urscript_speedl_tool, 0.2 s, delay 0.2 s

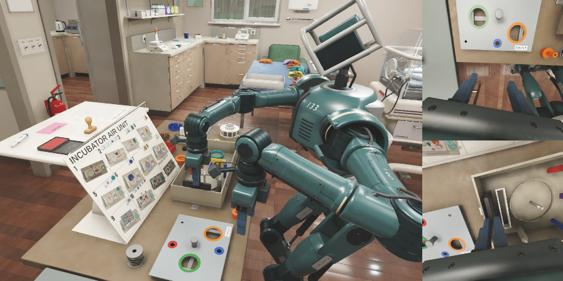R -40 536 756, -1 100 -1, 24 1 97, 7. L 95 474 505, 0 100 -1, 42 0 91, 60. Base. Camera 630, 1 45 89, 100 -2 0

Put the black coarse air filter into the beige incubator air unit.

speedl(in_tool([-0.004, -0.002, -0.050, 0.00, 0.00, 0.00]), a=5) # right
rq_move(254) # right
speedl(in_tool([0.000, 0.000, 0.000, 0.00, 0.00, 0.00]), a=5) # left
rq_move(116) # left
set_base([0.000, 0.000, 0.00])
